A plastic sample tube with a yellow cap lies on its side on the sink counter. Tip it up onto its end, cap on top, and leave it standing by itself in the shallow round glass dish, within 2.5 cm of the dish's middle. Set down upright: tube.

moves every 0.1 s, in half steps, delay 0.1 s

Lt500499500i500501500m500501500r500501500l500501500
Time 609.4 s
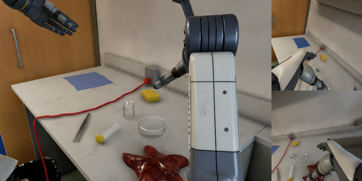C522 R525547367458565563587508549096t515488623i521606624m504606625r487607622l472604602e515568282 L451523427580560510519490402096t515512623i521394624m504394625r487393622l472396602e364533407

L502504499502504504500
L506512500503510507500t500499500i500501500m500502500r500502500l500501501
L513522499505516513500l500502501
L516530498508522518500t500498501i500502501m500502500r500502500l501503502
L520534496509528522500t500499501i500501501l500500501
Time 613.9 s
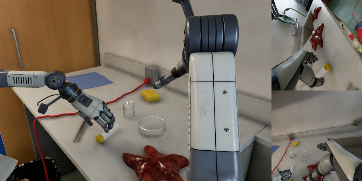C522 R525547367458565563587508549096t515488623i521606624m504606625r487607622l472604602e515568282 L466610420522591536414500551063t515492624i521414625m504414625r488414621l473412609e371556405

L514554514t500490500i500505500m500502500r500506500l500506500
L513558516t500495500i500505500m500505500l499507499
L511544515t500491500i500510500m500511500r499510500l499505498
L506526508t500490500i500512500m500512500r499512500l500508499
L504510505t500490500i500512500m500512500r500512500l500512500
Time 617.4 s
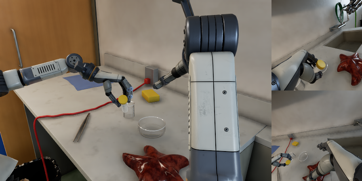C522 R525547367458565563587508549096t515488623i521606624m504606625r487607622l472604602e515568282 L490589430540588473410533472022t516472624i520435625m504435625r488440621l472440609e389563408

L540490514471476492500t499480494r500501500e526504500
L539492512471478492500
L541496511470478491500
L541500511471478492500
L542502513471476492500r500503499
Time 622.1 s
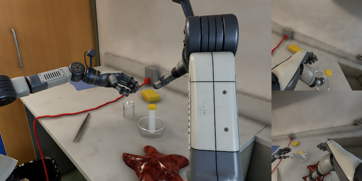C522 R525547367458565563587508549096t515488623i521606624m504606625r487607622l472604602e515568282 L496585448576547455447504415062t515492624i521415626m504415626r487414622l472412609e395568405

hold
hold
hold
hold
hold
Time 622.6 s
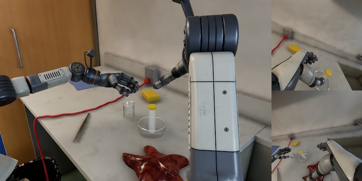C522 R525547367458565563587508549096t515488623i521606624m504606625r487607622l472604602e515568282 L496585448576547455447504415062t515492624i521415626m504415626r487414622l472412609e395568405

done
